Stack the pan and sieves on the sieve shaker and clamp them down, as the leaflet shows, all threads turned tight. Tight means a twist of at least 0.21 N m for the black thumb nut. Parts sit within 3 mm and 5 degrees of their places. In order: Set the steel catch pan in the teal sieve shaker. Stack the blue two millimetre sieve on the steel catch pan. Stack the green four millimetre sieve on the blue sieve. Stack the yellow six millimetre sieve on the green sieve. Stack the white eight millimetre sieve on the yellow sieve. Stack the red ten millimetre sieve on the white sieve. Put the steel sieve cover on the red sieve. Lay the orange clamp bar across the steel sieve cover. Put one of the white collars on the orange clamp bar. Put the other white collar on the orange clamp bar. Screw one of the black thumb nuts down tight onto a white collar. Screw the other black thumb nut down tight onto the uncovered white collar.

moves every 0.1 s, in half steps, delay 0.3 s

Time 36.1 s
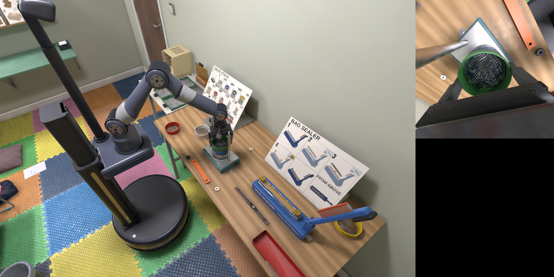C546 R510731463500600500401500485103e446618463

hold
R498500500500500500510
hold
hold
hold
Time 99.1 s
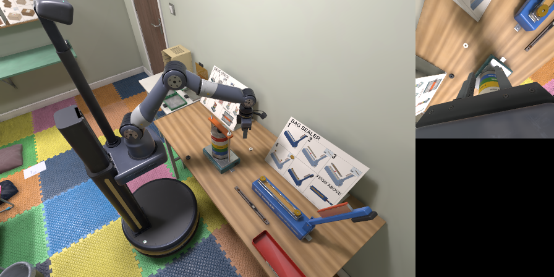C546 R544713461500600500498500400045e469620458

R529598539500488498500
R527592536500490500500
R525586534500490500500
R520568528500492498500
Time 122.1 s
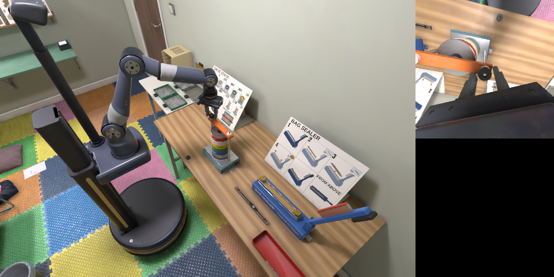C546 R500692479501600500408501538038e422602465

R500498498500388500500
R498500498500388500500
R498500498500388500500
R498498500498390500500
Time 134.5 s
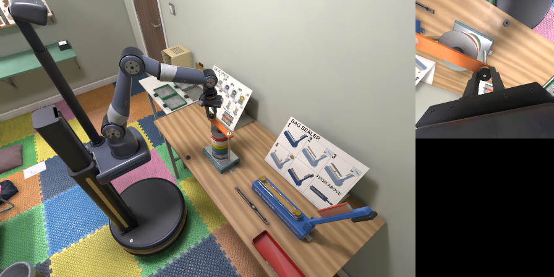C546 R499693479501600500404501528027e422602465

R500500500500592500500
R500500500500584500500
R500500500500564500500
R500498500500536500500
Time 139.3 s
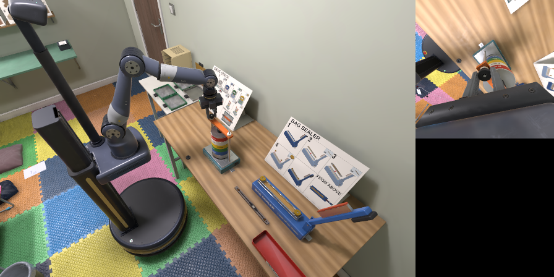C546 R499693479501600500599499516028e422602465

R502498502500610498500
R502498502500612498500
R502498500500610498500
R502500500500612498500
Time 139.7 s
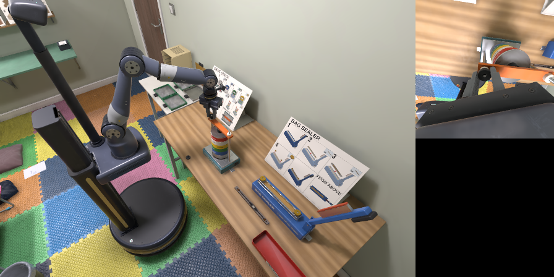C546 R499693479501600500571499429028e422602465

R502500500500612498500
R502500500500612498500
R502500500500614498500
R502500500500610498500
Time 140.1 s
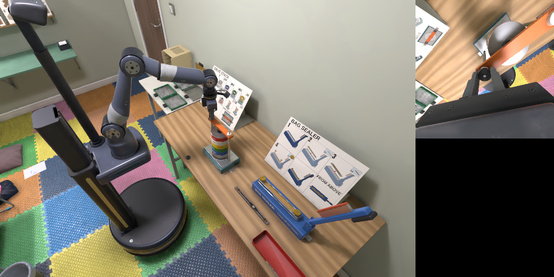C546 R499693479501600500497500400028e422602465

R502500500500612498500
R502500500500610500500
R500500500500610500500
R500500500500610498500
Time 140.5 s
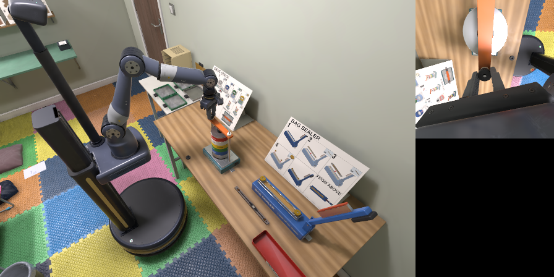C546 R499693479501600500430501428028e422602465

R500500500500610498500
R500500500500612498500
R500500500500612498500
R500500500500608500500
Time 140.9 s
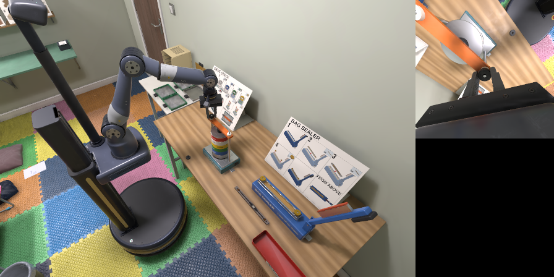C546 R499693479501600500400501502028e422602465

R500500500500588500500
R500500500500562498500
R500498500500534500500
hold
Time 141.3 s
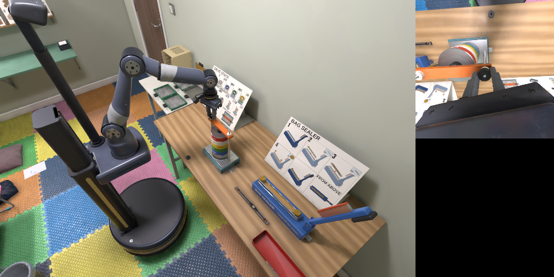C546 R499693479501600500434500575028e423602465

hold
R500498500500476498510
R500498500500450498500
R498500500500420500500
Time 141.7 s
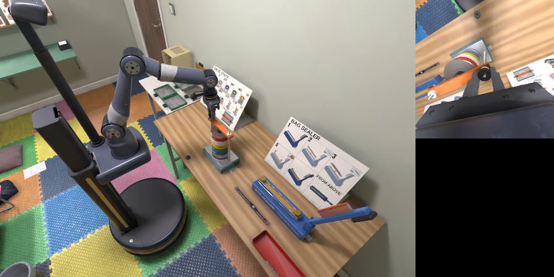C546 R499693479500600500459500591028e423602465

R498500498500400500500
R498500498500390500500
R498498498500390500500
R498498500500390500500
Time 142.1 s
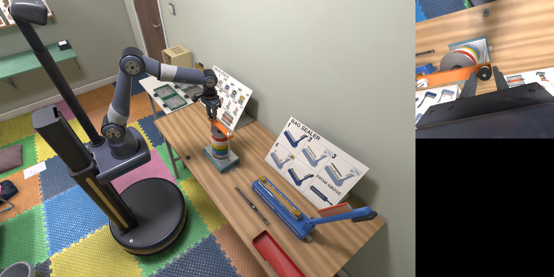C546 R500693479501600500431501572038e422602465

R498498500500388500500
R498500500500390500500
R498500498500388500500
R498500498500388500500
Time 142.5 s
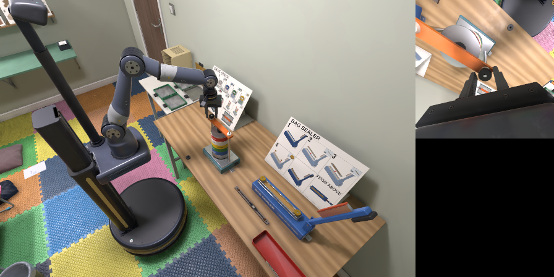C546 R500693479501600500400501498038e422602465

R500498500500388500500
R500498500500388500500
R498498500500390500500
R498498498500388500500
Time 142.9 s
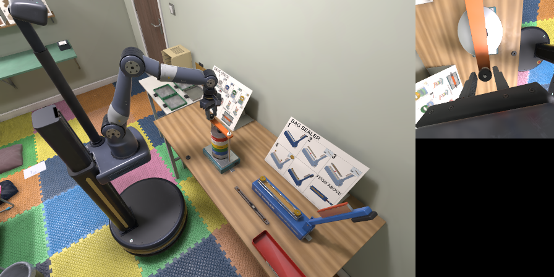C546 R499693479501600500434501425038e422602465

R498500498500392500500
R500500498500388500500
R500498500500388498500
R498498500500390498500
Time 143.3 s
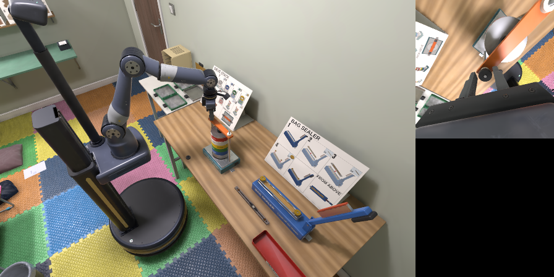C546 R499693479501600501510500401038e423602465

R498498500498390500500
R498500500498390500500
R498500500500388500500
R498498498500390500500
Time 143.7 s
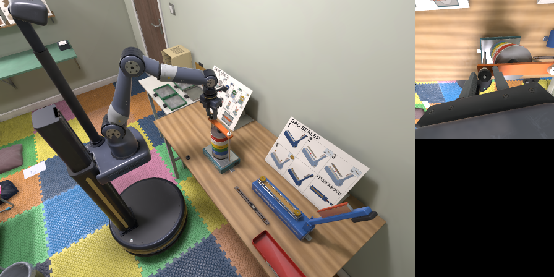C546 R499693479501600500586499449038e422602465

R498498498500390500500
R500500500500390500500
R500500500500388500500
R498498498500390500500
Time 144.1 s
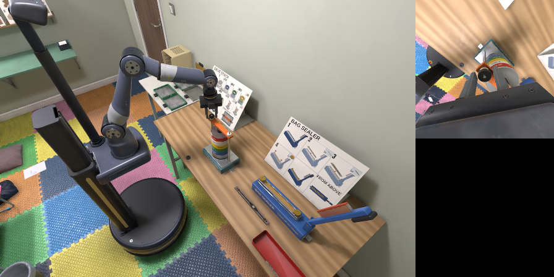C546 R499693479501600500598499519038e422602465

R498498498500392500500
R498498500500412500500
R498500500500438500479
R498498500500490498500
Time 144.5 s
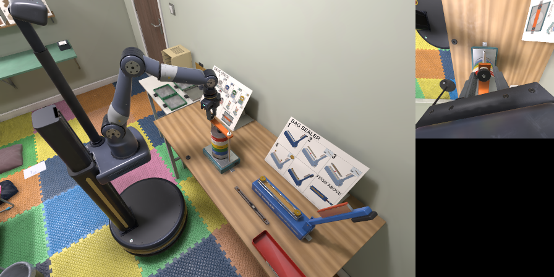C546 R500693479501600500552499585038e423602465

R500498498500536498500
R500498500500576500500
R500498500500600500500
R500498500500610500500
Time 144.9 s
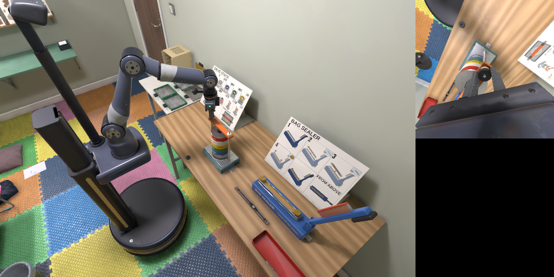C546 R499693479501600500517500599028e422602465

R500498500500606500500
R500498500500584500500
R500498500500556500500
R500498500500542500500
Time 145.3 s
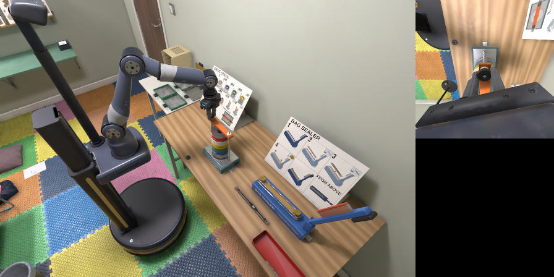C546 R499693479501600500577499563028e423602465

R500498500500538500500
R500498502500538498500
R500498502500542498500
R500498502500568500500
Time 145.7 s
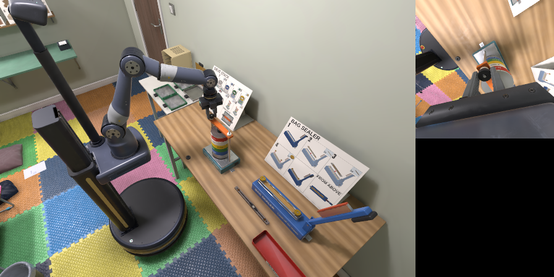C546 R499693479501600500596499527028e423602465

R500498500502596498500
R500498500502610498500
R500498500500610500500
R500498500500612500500
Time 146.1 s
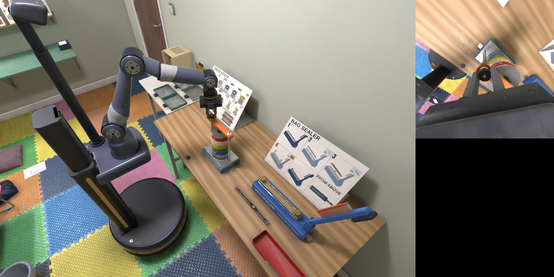C546 R499693479501600500599499484028e422602465

R500498500500610500500
R500498500500610498500
R502498500500612498500
R502498500500612500500
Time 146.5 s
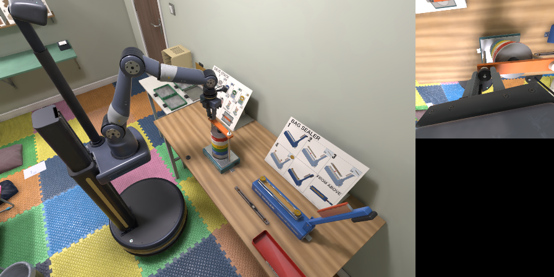C546 R499693479501600500555500417028e423602465

R502498500500610500500
R500498500500610498500
R500500500500610498500
R500500500500612500500
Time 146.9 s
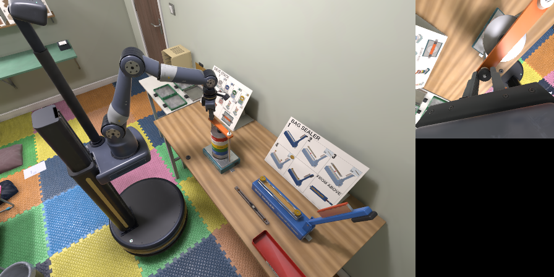C546 R499693479501600500486500401028e423602465

R498500500500490500500
hold
hold
hold
